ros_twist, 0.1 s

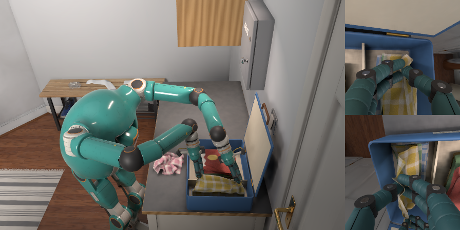R 549 -16 155, 29 -15 -95, -39 88 -26, 0, tips 0 -6 146, 12 1 146, -12 5 147. L 704 59 119, 52 -17 -83, 32 -87 38, 0, tips 0 7 146, 12 -4 147, -12 -5 147. Base. Camera 940 -883 1187, -41 69 -59, 88 48 -4

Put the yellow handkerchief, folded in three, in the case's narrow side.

right_twist: {linear: {x: 0.013, y: -0.041, z: -0.040}, angular: {x: -0.14, y: -0.12, z: -0.08}}
right_gripper: {position: 0.000}
right_thumb: {thumb_x: 0.000, thumb_y: 0.000, thumb_z: 0.000}
right_index: {index_x: 0.000, index_y: 0.000, index_z: 0.000}
right_middle: {middle_x: 0.000, middle_y: 0.000, middle_z: 0.000}
left_twist: {linear: {x: 0.013, y: -0.038, z: -0.033}, angular: {x: -0.14, y: -0.06, z: -0.03}}
left_gripper: {position: 0.000}
left_thumb: {thumb_x: 0.000, thumb_y: 0.000, thumb_z: 0.000}
left_index: {index_x: 0.000, index_y: 0.000, index_z: 0.000}
left_middle: {middle_x: 0.000, middle_y: 0.000, middle_z: 0.000}
cmd_vel: {linear: {x: 0.000, y: 0.000}, angular: {z: 0.00}}
